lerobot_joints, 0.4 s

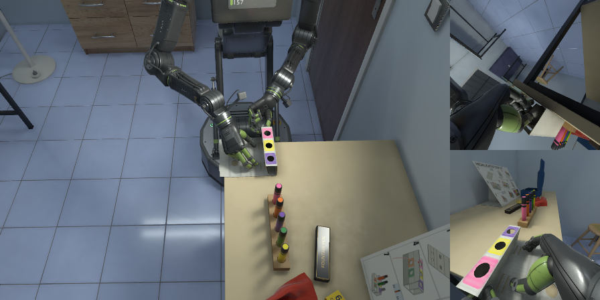R joints 25 26 -46 96 25 -42 60, 511 -21 16, 7 60 -79, 100 -2 8, 68, tips 20 10 125, 24 91 126, 8 94 125, -10 40 65, -21 39 59. L joints -14 4 -25 110 21 -23 -135, 438 18 38, 100 -1 0, 1 90 44, 0, tips 20 -41 124, 26 -53 125, 5 -49 123, -10 -43 55, -22 -42 50. Torso joints 424. Base. Camera 1172 -109 967, -58 0 -81, 3 100 -3
{"right_j1.pos": 24.9, "right_j2.pos": 25.6, "right_j3.pos": -46.1, "right_j4.pos": 95.8, "right_j5.pos": 25.4, "right_j6.pos": -42.1, "right_j7.pos": 60.5, "right_grip.pos": 71, "right_thumb_x.pos": 20.1, "right_thumb_y.pos": 9.6, "right_thumb_z.pos": 124.6, "right_index_x.pos": 23.7, "right_index_y.pos": 90.7, "right_index_z.pos": 125.7, "right_middle_x.pos": 8.2, "right_middle_y.pos": 94.0, "right_middle_z.pos": 125.2, "right_ring_x.pos": -9.6, "right_ring_y.pos": 40.5, "right_ring_z.pos": 65.0, "right_little_x.pos": -20.9, "right_little_y.pos": 38.8, "right_little_z.pos": 58.6, "left_j1.pos": -14.1, "left_j2.pos": 4.1, "left_j3.pos": -25.4, "left_j4.pos": 109.8, "left_j5.pos": 21.0, "left_j6.pos": -22.6, "left_j7.pos": -135.5, "left_grip.pos": 0, "left_thumb_x.pos": 19.5, "left_thumb_y.pos": -40.6, "left_thumb_z.pos": 123.8, "left_index_x.pos": 26.2, "left_index_y.pos": -52.7, "left_index_z.pos": 124.9, "left_middle_x.pos": 5.4, "left_middle_y.pos": -49.2, "left_middle_z.pos": 123.2, "left_ring_x.pos": -10.0, "left_ring_y.pos": -43.2, "left_ring_z.pos": 55.5, "left_little_x.pos": -21.8, "left_little_y.pos": -41.8, "left_little_z.pos": 50.4, "t1.pos": 424.0, "forward.pos": 0.0, "left.pos": 0.0, "turn_left.pos": 0.0}

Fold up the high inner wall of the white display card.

{"right_j1.pos": 24.5, "right_j2.pos": 25.3, "right_j3.pos": -46.5, "right_j4.pos": 95.0, "right_j5.pos": 25.1, "right_j6.pos": -42.2, "right_j7.pos": 60.4, "right_grip.pos": 76, "right_thumb_x.pos": 14.9, "right_thumb_y.pos": 2.7, "right_thumb_z.pos": 124.0, "right_index_x.pos": 23.6, "right_index_y.pos": 90.2, "right_index_z.pos": 125.7, "right_middle_x.pos": 6.0, "right_middle_y.pos": 90.9, "right_middle_z.pos": 125.7, "right_ring_x.pos": -9.7, "right_ring_y.pos": 40.6, "right_ring_z.pos": 64.8, "right_little_x.pos": -20.6, "right_little_y.pos": 38.8, "right_little_z.pos": 58.6, "left_j1.pos": -13.6, "left_j2.pos": 2.1, "left_j3.pos": -25.8, "left_j4.pos": 110.0, "left_j5.pos": 12.6, "left_j6.pos": -26.9, "left_j7.pos": -134.5, "left_grip.pos": 1, "left_thumb_x.pos": 11.1, "left_thumb_y.pos": -67.8, "left_thumb_z.pos": 109.7, "left_index_x.pos": 20.8, "left_index_y.pos": -39.2, "left_index_z.pos": 119.0, "left_middle_x.pos": 5.4, "left_middle_y.pos": -43.1, "left_middle_z.pos": 120.2, "left_ring_x.pos": -10.1, "left_ring_y.pos": -43.5, "left_ring_z.pos": 55.3, "left_little_x.pos": -21.4, "left_little_y.pos": -41.8, "left_little_z.pos": 50.4, "t1.pos": 423.5, "forward.pos": 0.1, "left.pos": -0.1, "turn_left.pos": 0.0}
